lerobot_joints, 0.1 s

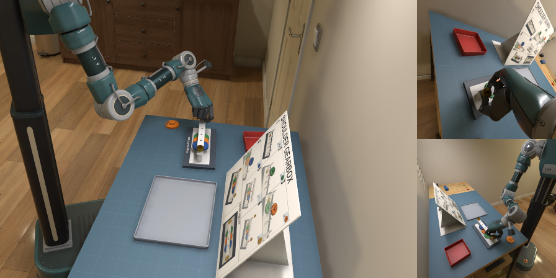R joints 17 12 -32 94 -18 -107 93, 496 -150 62, 0 1 -100, 36 -93 0, 9, tips 17 30 106, 18 63 108, 7 45 62, -10 42 56, -22 41 51. Torso joints 825. Base. Camera 85 -1275 801, 30 77 -57, 94 -32 7
{"j1.pos": 17.0, "j2.pos": 12.2, "j3.pos": -32.4, "j4.pos": 94.2, "j5.pos": -18.3, "j6.pos": -106.6, "j7.pos": 92.7, "grip.pos": 9, "thumb_x.pos": 16.7, "thumb_y.pos": 30.3, "thumb_z.pos": 106.4, "index_x.pos": 17.8, "index_y.pos": 62.5, "index_z.pos": 107.6, "middle_x.pos": 6.7, "middle_y.pos": 45.2, "middle_z.pos": 62.2, "ring_x.pos": -10.0, "ring_y.pos": 42.1, "ring_z.pos": 56.0, "little_x.pos": -21.8, "little_y.pos": 41.2, "little_z.pos": 50.6, "t1.pos": 825.3, "forward.pos": 0.0, "left.pos": 0.0, "turn_left.pos": 0.0}

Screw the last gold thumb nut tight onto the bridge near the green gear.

{"j1.pos": 17.3, "j2.pos": 12.0, "j3.pos": -32.5, "j4.pos": 93.7, "j5.pos": -18.4, "j6.pos": -106.9, "j7.pos": 92.5, "grip.pos": 0, "thumb_x.pos": 17.8, "thumb_y.pos": 36.3, "thumb_z.pos": 103.4, "index_x.pos": 18.8, "index_y.pos": 55.5, "index_z.pos": 104.5, "middle_x.pos": 6.7, "middle_y.pos": 45.2, "middle_z.pos": 62.1, "ring_x.pos": -10.0, "ring_y.pos": 43.2, "ring_z.pos": 56.0, "little_x.pos": -21.2, "little_y.pos": 40.8, "little_z.pos": 50.9, "t1.pos": 825.3, "forward.pos": 0.1, "left.pos": 0.0, "turn_left.pos": 0.0}
